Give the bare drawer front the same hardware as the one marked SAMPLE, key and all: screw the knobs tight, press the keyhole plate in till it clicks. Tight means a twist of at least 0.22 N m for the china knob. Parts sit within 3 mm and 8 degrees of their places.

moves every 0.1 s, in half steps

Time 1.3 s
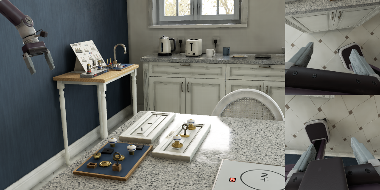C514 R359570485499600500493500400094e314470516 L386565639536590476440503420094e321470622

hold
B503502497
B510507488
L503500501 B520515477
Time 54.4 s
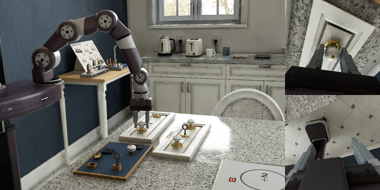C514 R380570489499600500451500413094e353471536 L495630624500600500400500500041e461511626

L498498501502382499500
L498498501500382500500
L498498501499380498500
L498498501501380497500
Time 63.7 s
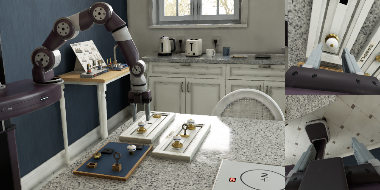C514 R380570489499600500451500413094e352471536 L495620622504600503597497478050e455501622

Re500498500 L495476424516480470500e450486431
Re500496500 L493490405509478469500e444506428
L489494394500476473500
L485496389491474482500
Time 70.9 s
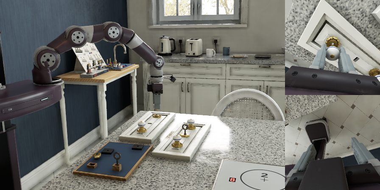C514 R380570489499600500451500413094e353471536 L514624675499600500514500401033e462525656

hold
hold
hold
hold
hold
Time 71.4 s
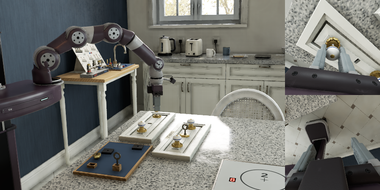C514 R380570489499600500451500413094e353471536 L513625676499600500514500401033e462525656

hold
L496496497
hold
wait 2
L499508498
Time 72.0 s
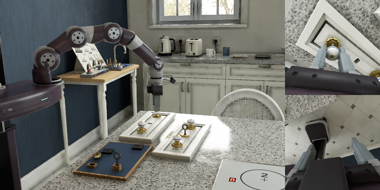C514 R380570489499600500451500413094e353471536 L513625675499600500514500401033e462525655

L499518498
L497518499
L497514499
L497508499
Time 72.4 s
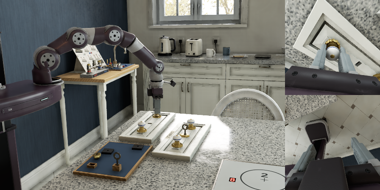C514 R380570489499600500451500413094e353471536 L514628675499600500514500401033e463528656

hold
L497500499
hold
L497500499499508498500
L497500499500550500500
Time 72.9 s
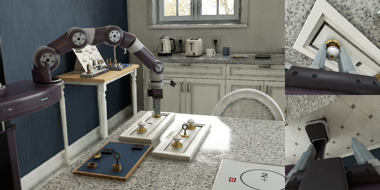C514 R380570489499600500451500413094e353471536 L514629675500600500513500401033e463528656

L497500499500594500500
L497500499498616501500
L497500499498620501500
L497500499498620501500
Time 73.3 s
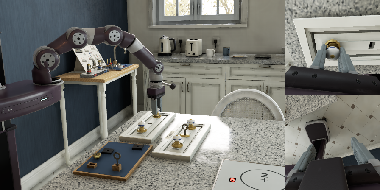C514 R380570489499600500451500413094e353471536 L514629675500600501438501422033e463528656

L497500499498620501500
L497500499499620503500
L497500499499618503500
L497500499499618503500
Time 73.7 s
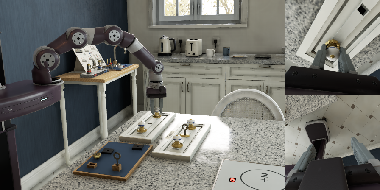C514 R380570489499600500451500413094e353471536 L514629675501600500400501499033e463528656

L497500499499620503500
L497500499499620503500
L497500499499620503500
L497500499501620502500
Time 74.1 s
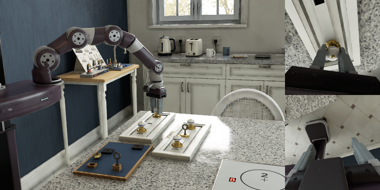C514 R380570489499600500451500413094e353471536 L513629675500600499437501578033e462528656

L497500499501618502500
L497500499501620502500
L497500499501620502500
L497500499501620502500
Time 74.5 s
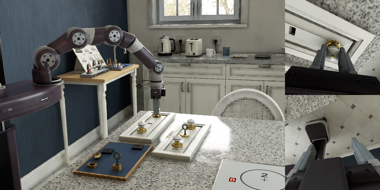C514 R380570489499600500451500413094e353471536 L513629675500600500510500599033e463528656

L497500499500620500500
L497500499500620500500
L497500499498618501500
L497500499499620503500
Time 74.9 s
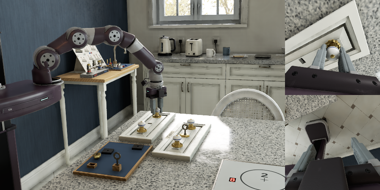C514 R380570489499600500451500413094e353471536 L513629675500600500584500554033e463528656

L497500499501620502500
L497500499500620500500
L497500499498618501500
L497500499499618503500
